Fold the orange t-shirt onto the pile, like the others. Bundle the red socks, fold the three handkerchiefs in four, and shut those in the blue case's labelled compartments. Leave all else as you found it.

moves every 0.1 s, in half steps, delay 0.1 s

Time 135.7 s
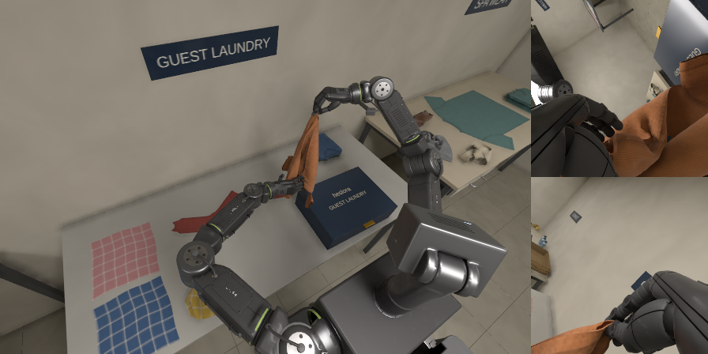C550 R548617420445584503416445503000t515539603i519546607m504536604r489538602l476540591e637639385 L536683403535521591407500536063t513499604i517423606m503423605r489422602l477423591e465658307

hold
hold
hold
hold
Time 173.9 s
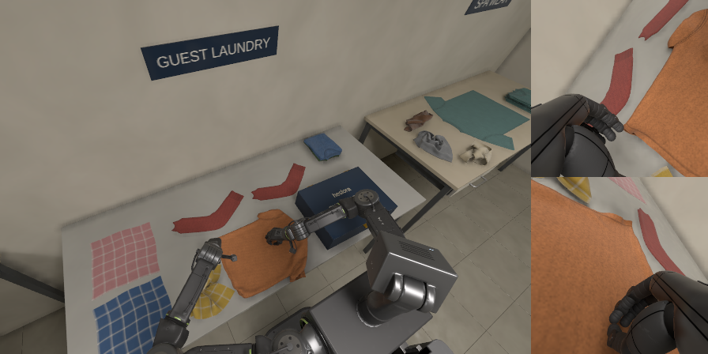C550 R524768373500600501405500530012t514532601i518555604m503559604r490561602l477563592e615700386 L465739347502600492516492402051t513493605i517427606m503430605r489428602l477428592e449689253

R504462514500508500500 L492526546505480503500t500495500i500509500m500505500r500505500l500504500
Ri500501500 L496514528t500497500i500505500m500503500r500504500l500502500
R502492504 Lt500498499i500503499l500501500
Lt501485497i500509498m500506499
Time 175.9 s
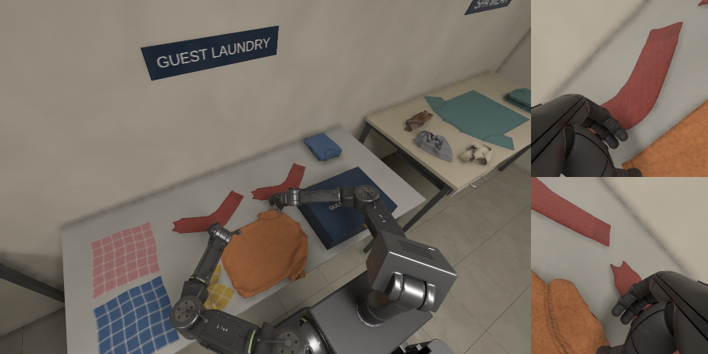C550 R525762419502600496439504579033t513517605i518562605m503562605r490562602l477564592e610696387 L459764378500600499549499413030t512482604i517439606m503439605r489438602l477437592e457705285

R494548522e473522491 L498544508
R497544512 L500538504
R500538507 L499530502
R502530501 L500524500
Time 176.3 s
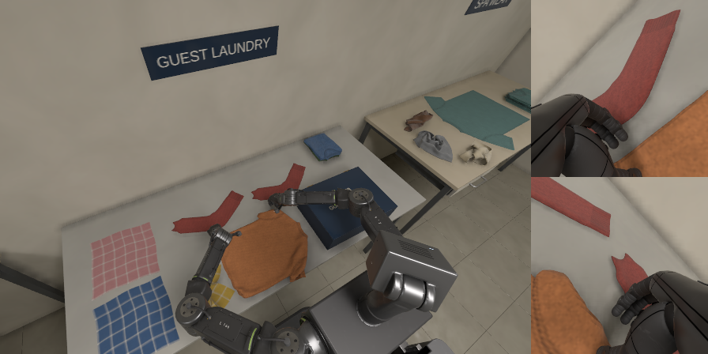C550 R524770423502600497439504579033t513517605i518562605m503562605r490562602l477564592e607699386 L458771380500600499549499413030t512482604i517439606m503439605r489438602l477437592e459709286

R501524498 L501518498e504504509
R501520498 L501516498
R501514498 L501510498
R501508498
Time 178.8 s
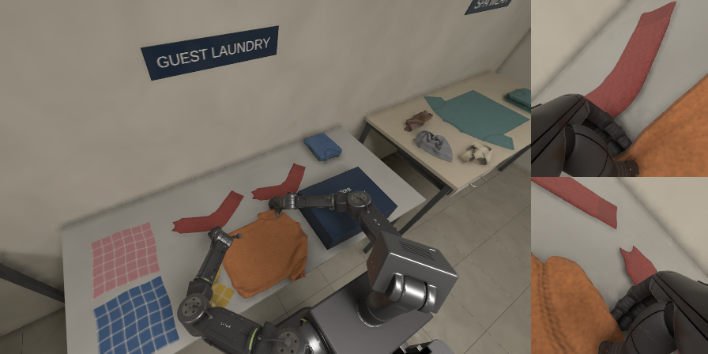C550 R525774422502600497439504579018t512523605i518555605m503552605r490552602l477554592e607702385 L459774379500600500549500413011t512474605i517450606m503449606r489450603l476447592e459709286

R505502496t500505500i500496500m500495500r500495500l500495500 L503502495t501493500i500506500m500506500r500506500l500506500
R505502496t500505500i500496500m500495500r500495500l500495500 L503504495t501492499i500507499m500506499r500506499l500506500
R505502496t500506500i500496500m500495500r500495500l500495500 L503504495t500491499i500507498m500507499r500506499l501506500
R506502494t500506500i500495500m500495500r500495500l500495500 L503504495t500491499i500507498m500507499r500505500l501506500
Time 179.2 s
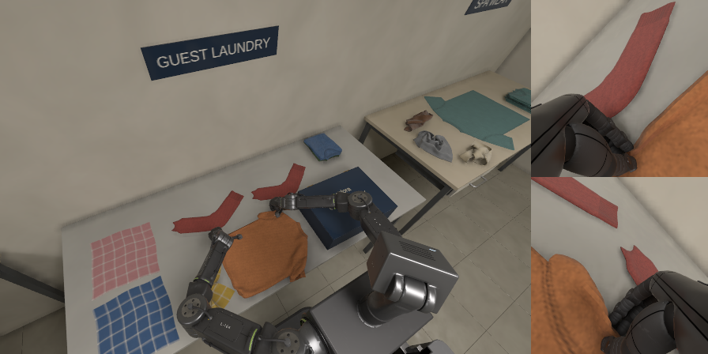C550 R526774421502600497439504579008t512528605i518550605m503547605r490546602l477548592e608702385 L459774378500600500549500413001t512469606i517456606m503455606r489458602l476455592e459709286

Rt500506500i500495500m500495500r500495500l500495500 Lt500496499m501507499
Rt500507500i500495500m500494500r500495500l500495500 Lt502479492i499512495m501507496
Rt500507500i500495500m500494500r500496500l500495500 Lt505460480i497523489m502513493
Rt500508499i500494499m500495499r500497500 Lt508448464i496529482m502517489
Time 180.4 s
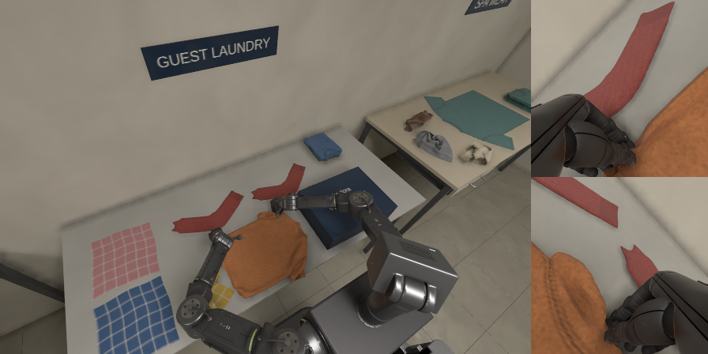C550 R526774420502600497439503579000t513536605i518544606m503540607r490538602l477539592e608702385 L459774378500600500549500413000t514465606i519455606m503460606r489462603l477460592e459709285

R503494499507500504500 L500494496503500502500
R505484499511500509500 L500484496507500504500
R507470495515502511500 L502474492510500506500
R509460489516502512500e529488505 L506466490514500508500
R511454481516502512500 L512464484516500509500
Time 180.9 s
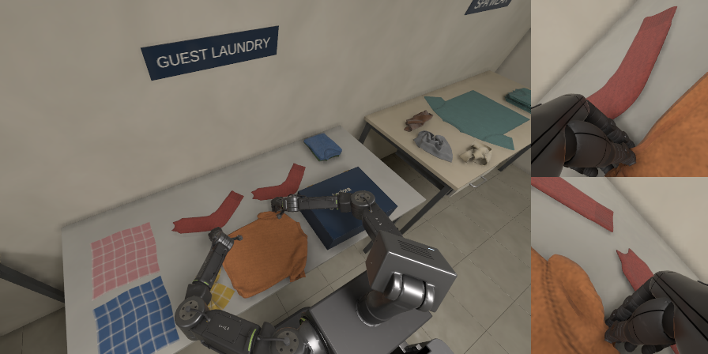C550 R527771420497600503440496580000t513536605i518544606m503540606r490538602l477539592e613701386 L459771378497600504549505413000t514464606i519455606m503460605r489462603l477460592e457709282

R514456476516502512500 L512466479517500510500
R520458470515502513500 L514468476517500510500
R523462465515502513500 L516470472517500510500
R527468458516502512500 L519474467519500511500
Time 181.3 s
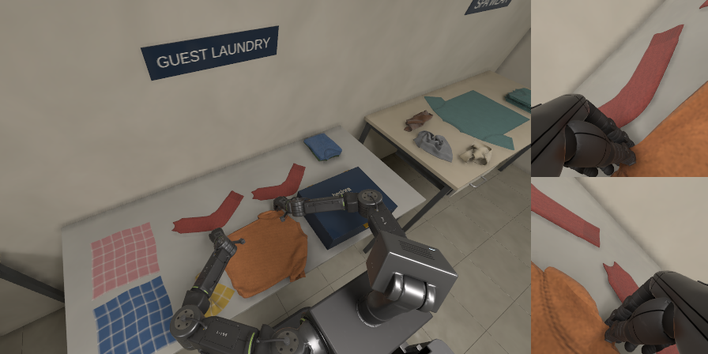C550 R528764417491599512441485580000t513536605i518544606m503540606r490538602l477539592e618700386 L461766375492599513548515414000t514464606i519454607m503460605r489462603l477460592e456709277

R527472453518502513500 L523476465519500511500
R529478450518502513500 L523484460519500511500
R529484450516502512500e535514492 L522488462517500510500
R522492462511502509500e524508495 L516494472512500507500
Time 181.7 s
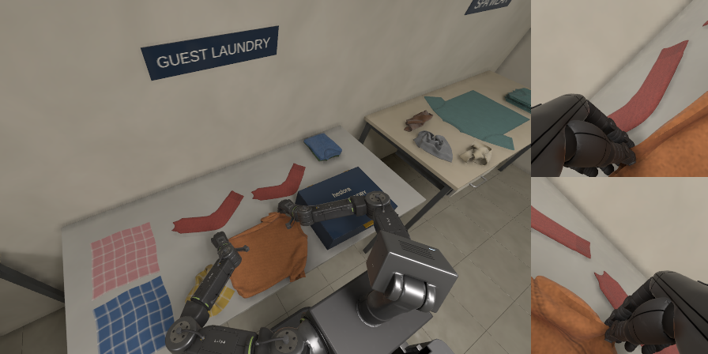C550 R533758410484596523444472578000t513537605i518544606m503540606r490538602l477539592e626702385 L464762369486596524547528416000t514464606i519454607m503460605r489462603l477460592e455710269

hold
L503500495502500501500
hold
hold
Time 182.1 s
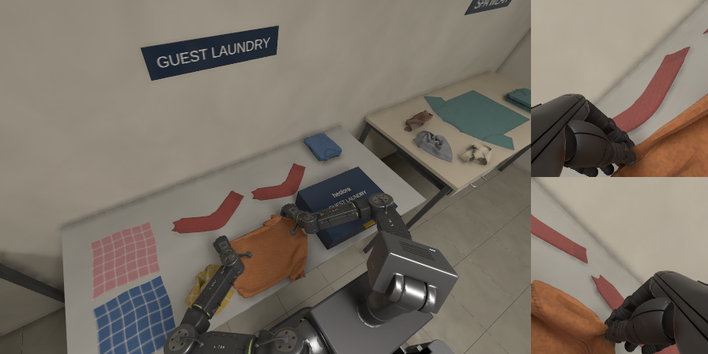C550 R535757405480594528446466577000t513537605i518544606m503540606r490538602l477539592e629703385 L466761366483594529546534418000t514464605i519454607m503460605r489462603l477460592e455711266

L501498498
hold
hold
R506498485505500503500 L509498492505500503500
R513498466510500506500 L518500481510500506500
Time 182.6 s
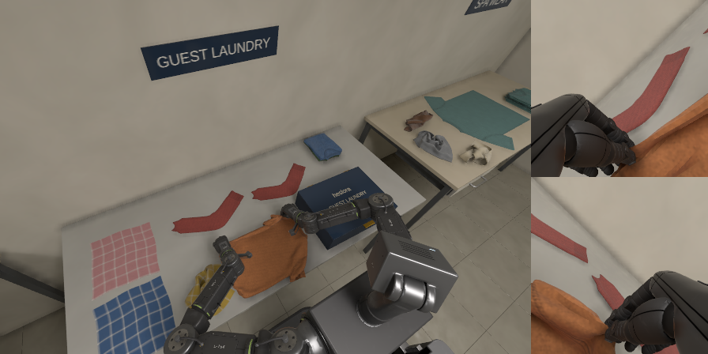C550 R535757405480594528446465577000t513537605i518544606m503540606r490538602l477539592e629703385 L466761366483594530546535418000t514464605i519454607m503460605r489462603l477460592e455711265

R521502452515502511500 L527502469516500509500e502510476
R527508446518502513500 L528506460519500511500
R527518449518502513500 L526514459519500511500
R528526452520502514500 L522520462519500511500
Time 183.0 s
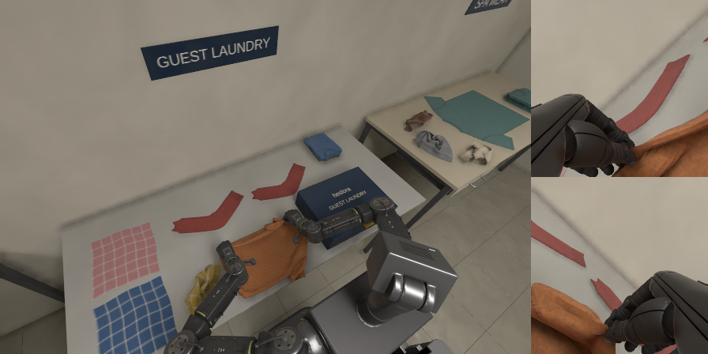C550 R539758397474589538449455573000t513537605i518544606m503540607r490538602l477539592e633709382 L470762360477589539544546422000t514464605i519454607m503461605r489462603l477460592e456713260

R524532458518502513500 L521524468520500509500
R520534465518502513500e514550471 L518526473519500511500
R516536472516502512500e515556467 L513528478517500510500
R513538478516502512500e515558462 L510528483517500510500
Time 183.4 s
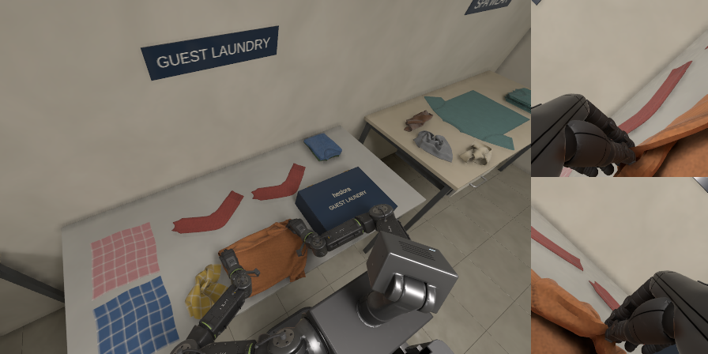C550 R542763391469583546453445569000t513537605i518544606m503540607r490538602l477539592e635715379 L473766356472583548541556428000t514464605i519454607m503461605r489462603l477460592e457716256

R509534484513502510500e511550465 L507526488514500508500
R505530491511500509500e507540472 L507522492512500507500
R503520495e504526481 L505514496
R502510497505500503500 L502508497
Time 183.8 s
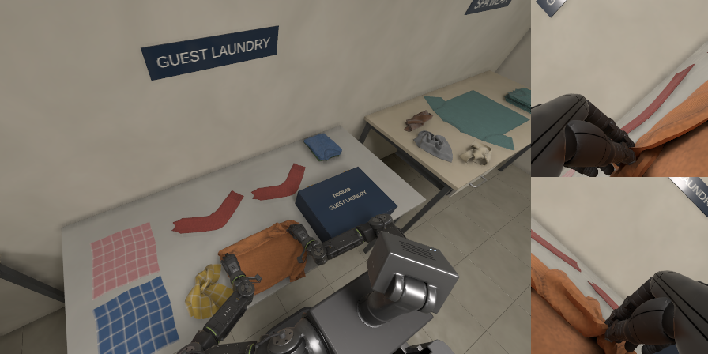C550 R543769389465577553457436564000t513537605i518544606m503540607r490538602l477539592e637725372 L474770354469577555538564433000t514464605i519454607m503461605r489462603l477460592e460721255

L501502498502500501500
hold
R502498501
Li495531482
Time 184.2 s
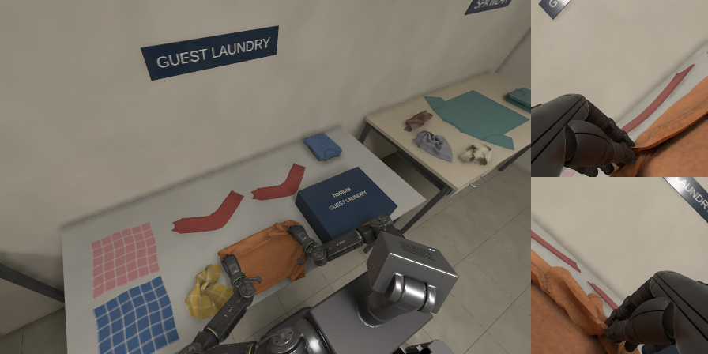C550 R543770389465577554458436564000t513537605i518545606m503540607r490538602l477539592e637726372 L474771354468577556538564433000t514464605i519454607m503461605r489462603l477460592e460721255

Rt506540474i497477487m502489492r499503500l499503500 Lt505459474i496527486m501509494r500498500l499498500
Rt503517491i499493496m500502497r500507500l499509501 Lt501481490i498511494m500497498r500493500l497491501
Rt500491499i499510500m500513500r499515500l499517501 Lt498508499i499493499m500486500r499482501l499485500
Rt500483499i499512499m500515499r500516500l501517500 Lt498515499i499491498m500484500r499485500l500484500
R501500498t500480499i499511498m502515499 Lt498517499i498490498m500485501r501489500
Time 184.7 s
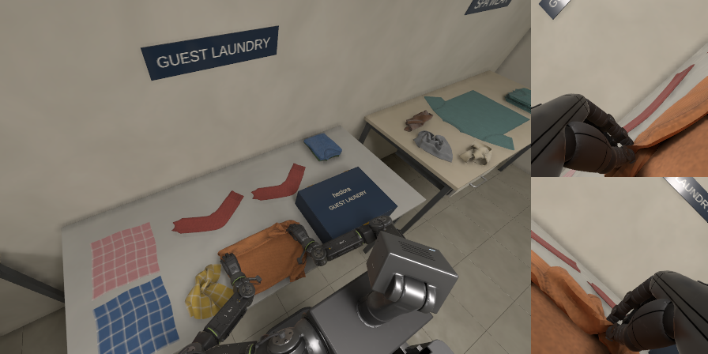C550 R543770389465577554458436564006t513533604i518552606m502551606r489551602l476554593e637725372 L474771354468577556538564433005t513467604i518449605m503450605r488448603l476447592e460721255

Rt500486500i500507499m501508499r501507500 Lr501495499
Rt500496500i500502500m501502500 L500498500t500504500i500498500m500498500l501498499
Lm500501500
Rt500502501 Lm500502500
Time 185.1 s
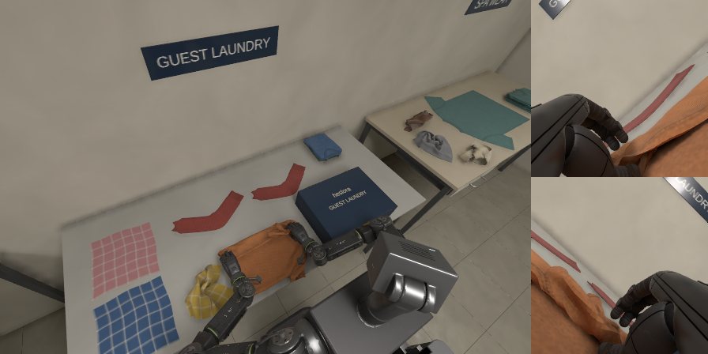C550 R543770389465576554458436564025t513521604i518558605m504558605r490557602l477559592e637726372 L473771354468577556538564433023t513479604i518443605m503442605r489443602l477442592e460721255

Ri500499500
R503494495 L505494496
R506488490 L508488491
R510482483e513502494 L510482483
R512478479 L512478479
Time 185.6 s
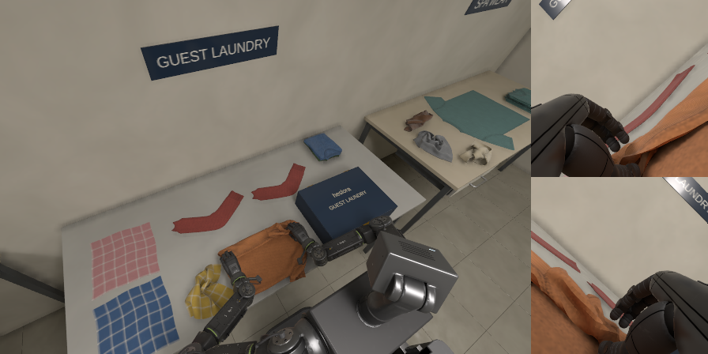C550 R544769388465577554458436564023t513522605i518557605m504557605r490558602l477559592e638725371 L474769354468577556538564433022t513478604i518444605m503444605r489443602l477441591e460720254

R515472479 L513472478
R516468480 L513468478
R518462485494492494500 L509464477494508499500
R517456491488482489500 L505458480484520495500
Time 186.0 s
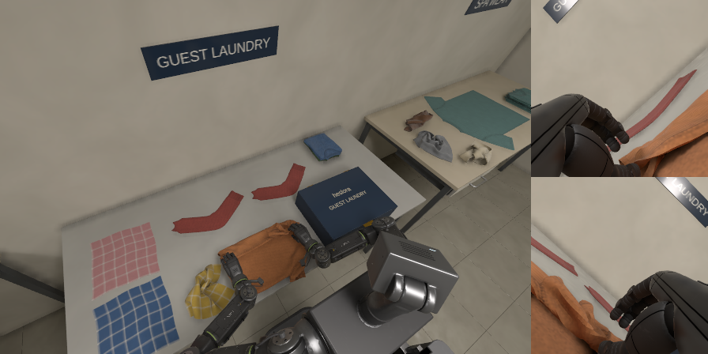C550 R546764385465577554458436564023t513522605i518557605m504557605r490558602l477559592e641724371 L476765350468577556538564433022t513478604i518444605m503444605r489443602l477441591e459717251

R520448498482474483500 L501452482476528493500
R521444500480470479500 L500446484473532491500
R522442501480468479500 L500444484471534490500
R522440501480468479500 L500442484471534490500
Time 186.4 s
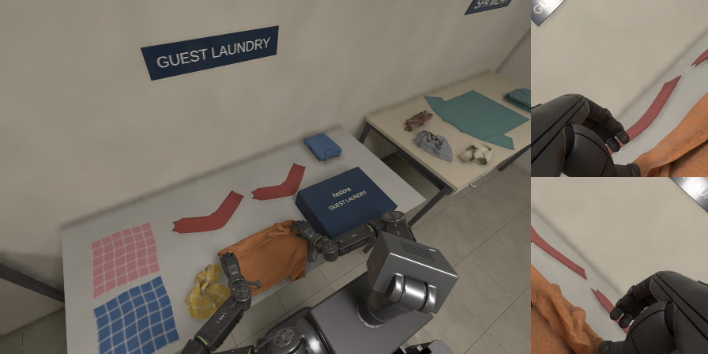C550 R549755384466585540442448562023t513522605i518557605m504557605r490558602l477559592e650712374 L477757347480585548528552419022t513478604i518444605m503444605r489443602l477441591e454704245

R524440502480468479500e544410512 L500442484471534490500
R525440501478468478500 L501442482473534491500
R527440502481468477500 L502442480473534494500
R530440501484468477500 L503440479474534497500
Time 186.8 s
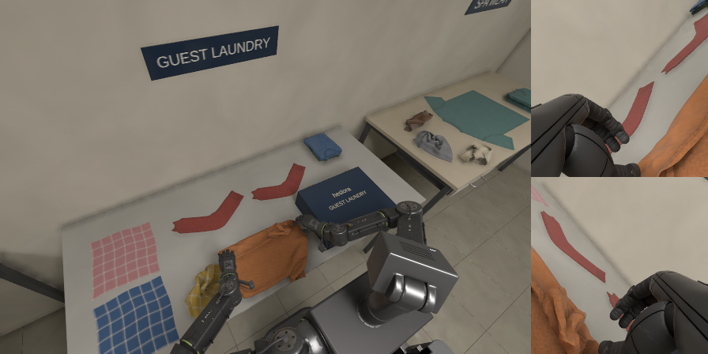C550 R553746384472593523424464555023t513522605i518557605m504557605r490558602l477559592e657697376 L477747343493593535512536407022t513478604i518444605m503444605r489443602l477441591e452693240

R534440501488470477500 L505440475474534501500
R537442500491470476500 L506438473475534504500
R539442500491470476500 L509440473474536506500
R539444500492470474500 L510440471474536506500
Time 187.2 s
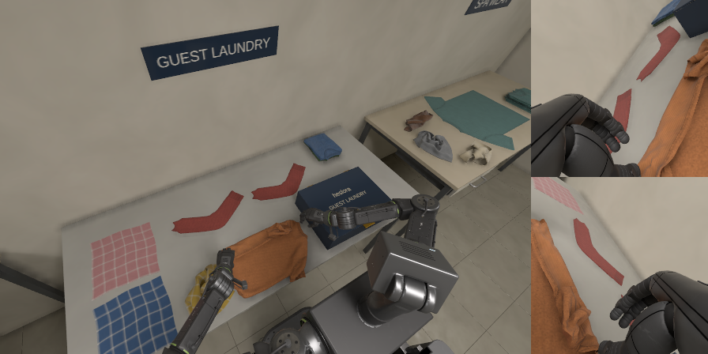C550 R559736383483598512411479541023t513522605i518557605m504557605r490558602l477559592e663686373 L478737339498598521493521403022t513478604i518444605m503444605r489443602l477441591e453686237

R541444501492470474500 L510440471474538506500
R541444501493470475500 L509440468474536506500
R540444498493468475500 L508440470474538506500
R540444498492468474500 L511440469473536507500
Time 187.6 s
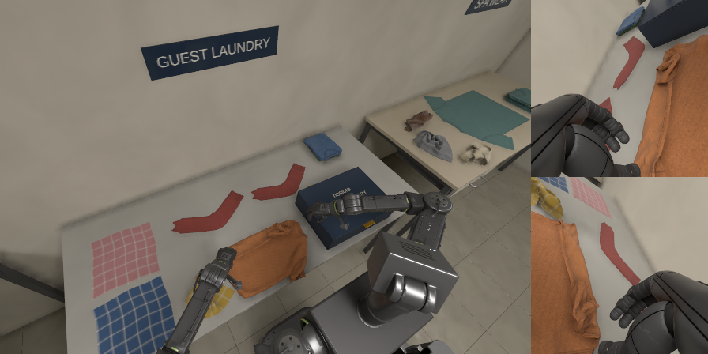C550 R567726383495600505403494525023t513522605i518557605m504557605r490558602l477559592e666680371 L479727333497600507471506405022t513478604i518444605m503444605r489443602l477441591e452683237

R540446498493468473500 L510442471473536507500
R538448499493470473500e490472506 L510444471473536507500e490486538
R533454498493472475500 L508450474475532507500e491484536
R531460499495478481500e487478506 L507456476481526505500e493484528
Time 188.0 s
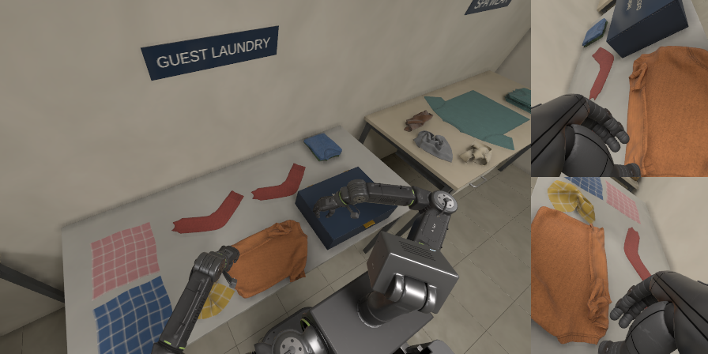C550 R574717383510599502401510506023t513522605i518557605m504557605r490558602l477559592e666676371 L481717328493599492450490414022t513478604i518444605m503444605r489443602l477441591e451681242

R522472499496486486500 L505470484486516504500
R513484498
R505494499499498497500 L500494496497504501500
hold
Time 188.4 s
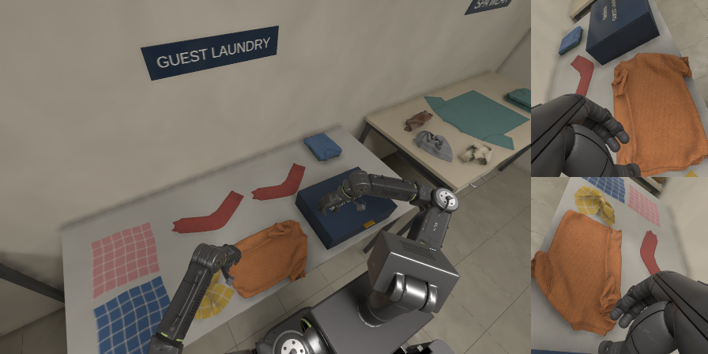C550 R577712383517599501401517498023t513522605i518557605m504557605r490558602l477559592e665674372 L481712325490599486443483420022t513478604i518444605m503444605r489443602l477441591e450679244

L501500498500500500500
L501500498
hold
R501494498 L501494498
R501480498e497482501 L501480498e499482502
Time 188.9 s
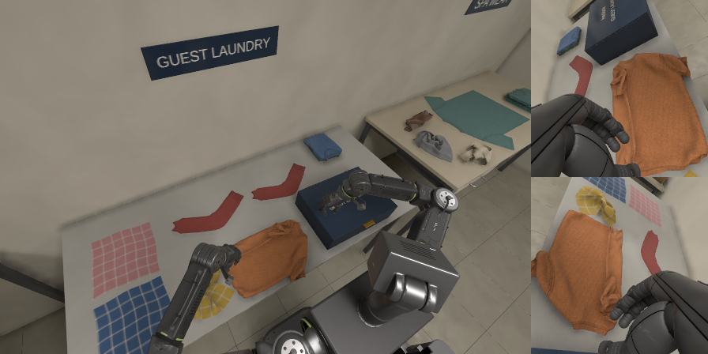C550 R578712383517599500402517498023t513522605i518557605m504557605r490558602l477559592e665674372 L481712325490598486442483420022t513478604i518444605m503444605r489443602l477441591e450679244

R501462498e497464501 L501462498e499464502
R501446498e497450501 L501446498e499450502
R501440498e496450502 L502440497e500450504
R501444498e496452502 L502444497e500452504
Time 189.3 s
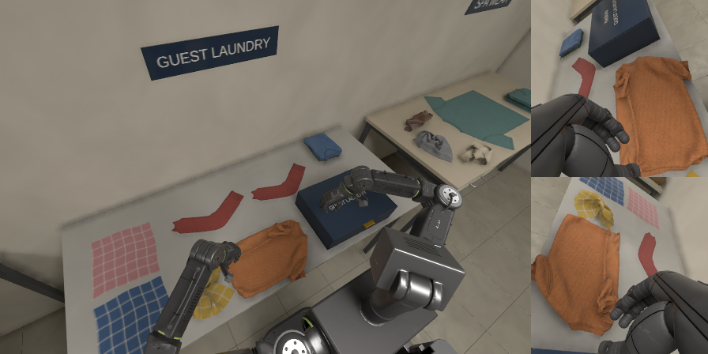C550 R578704383517599501402517498023t513522605i518557605m504557605r490558602l477559592e665667372 L481704325490598486442483420022t513478604i518444605m503444605r489443602l477441591e450672245

R501450498e499452502 L501450498e499452502
R501448498e499448502 L501448498e499448502
R501444498e499444502 L501444498e499444502
R502444497e499444502 L501444498e499444502
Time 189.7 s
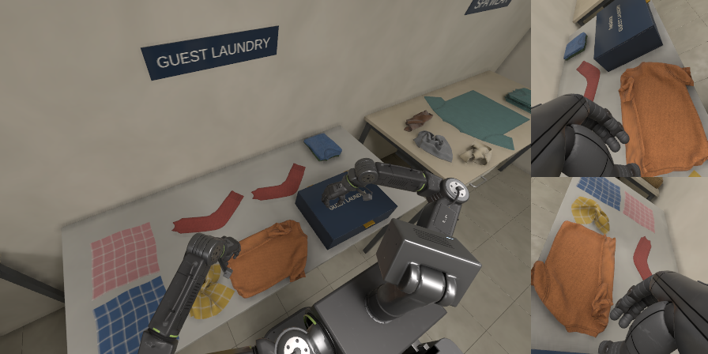C550 R577694383517599500402517498023t513522605i518557605m504557605r490558602l477559592e665658372 L481694325490598486442483420022t513478604i518444605m503444605r489443602l477441591e450663245

R502450497e500446500 L501450498e500446500
R501460498e500452500 L501462498e500452500
Re499470502 L501478498e502470501
L501490498
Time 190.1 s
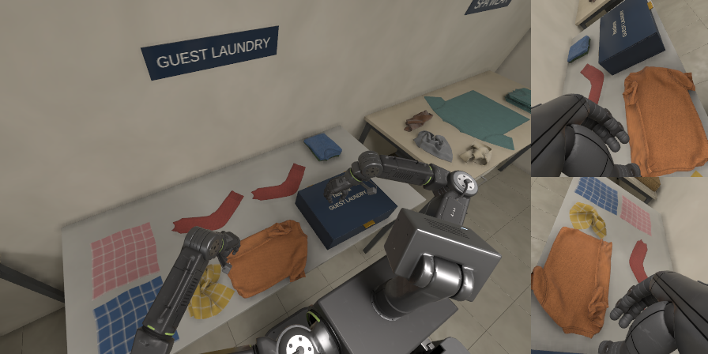C550 R578688383517599500402517498023t513522605i518557605m504557605r490558602l477559592e665651372 L481687325490598486442483420022t513478604i518444605m503444605r489443602l477441591e450656244

hold
hold
hold
R487518502499496502500t500498500i500502500m500502500r500502500l500502500 L505512496500498500500t500504500i500495500m500495500r500495500l500495500
R471540506498494503500 L508526493500494500500
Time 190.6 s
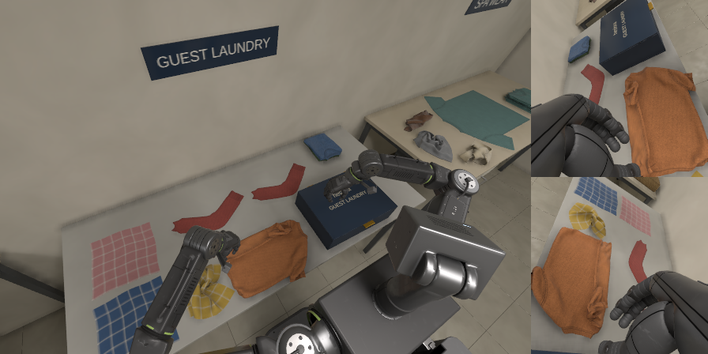C550 R577687383517599500402517498023t513522605i518557605m504557605r490558602l477559592e665650372 L481687325490598486443483420022t513478604i518444605m503444605r489443602l477441591e450655244

R452562511499488506500t500498500l500502500 L509542492501488498500t500504500r500496500
R442572513500484507500 L509548492503484499500
R435582516499482509500 L510554490503482499500
R433588516499482509500 L513558489503482499500
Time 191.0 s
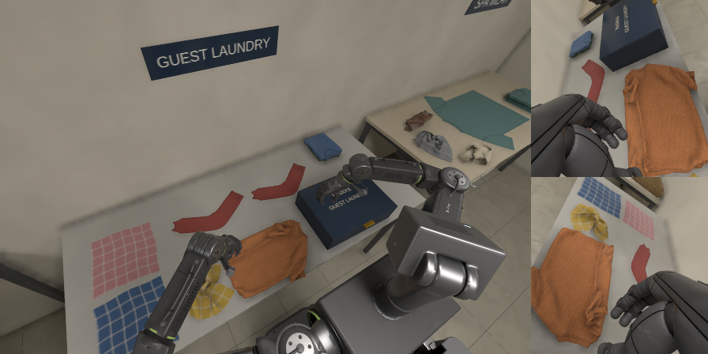C550 R569698385514599500402514490027t513520605i518559605m504559605r490560602l477561592e657653378 L482694324491599486449483416031t513482604i518439605m503439605r489438602l477437591e451656241

R430592517498482511500e434534534 L515560490503482499500
R429594519498482511500e431534532 L515562490503482499500
R429594519500482512500 L515562490503482499500
R429594519500482512500 L513560489503482499500
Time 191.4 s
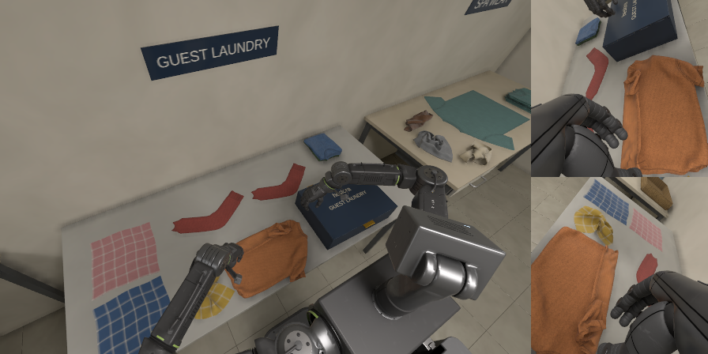C550 R556714389509600500403509479027t513520605i518559605m504559605r490560602l477561592e645659384 L485705323493599486458485410031t513482604i518439605m503439605r489438602l477437591e452659238

R432592518500482512500 L513558489503482499500
R432592518499482509500 L513558489503482499500
R436592518499482509500 L512554491501484498500
R440592516499482509500 L509550492500486500500
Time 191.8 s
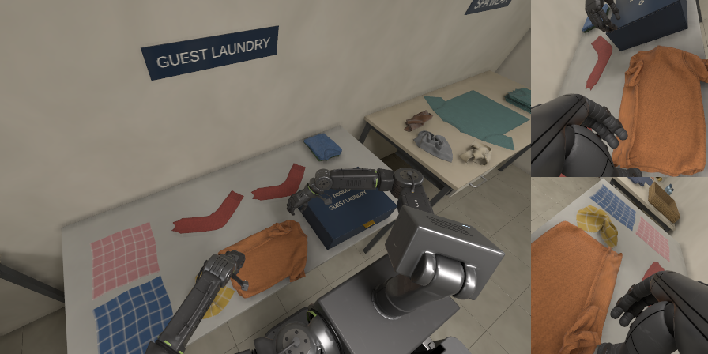C550 R545729392504600500405504469027t513520605i518559605m504559605r490560602l477561592e635667386 L487715321495599487467486407031t513482604i518439605m503439605r489438602l477437591e452660237

R449590517500482507500e427558495 L508540493
R457588514502482504500 L507532495502496501500
R464584514503482502500 L505524496
R470582512502482501500 L504520498
